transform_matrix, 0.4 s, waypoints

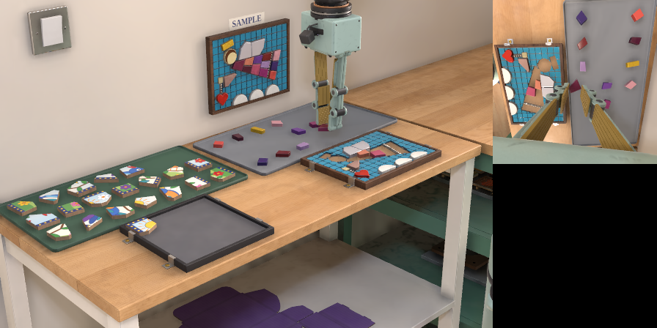R 651 -45 73, 1 0 -100, 99 -14 1, 32. Camera -598 1236 723, 71 -58 -39, -64 -76 -2
matrix: 0.136 0.991 0.005 0.651 0.991 -0.136 -0.004 -0.045 -0.003 0.006 -1.000 0.073; gripper: 0.032

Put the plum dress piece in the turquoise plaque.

matrix: 0.699 0.715 -0.002 0.619 0.715 -0.699 0.004 -0.033 0.001 -0.004 -1.000 0.073; gripper: 0.028
